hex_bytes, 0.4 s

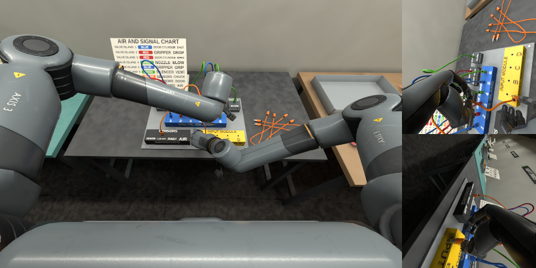R 14 612 361, 20 76 62, -95 0 30, 25, tips 16 26 123, 25 67 125, 6 67 124, -14 68 121. L 18 484 428, -46 88 9, -50 -18 -84, 0, tips 18 -38 108, 24 -52 109, 6 -45 63, -14 -43 56. Base. Head 0 57. Camera 714, 0 84 54, 100 0 0

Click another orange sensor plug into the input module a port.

7FE7D389684C7DF7B9BDE800800800800800800800800800800800800800800800800800800FE7800800800800800800800800800800800800800800800800800
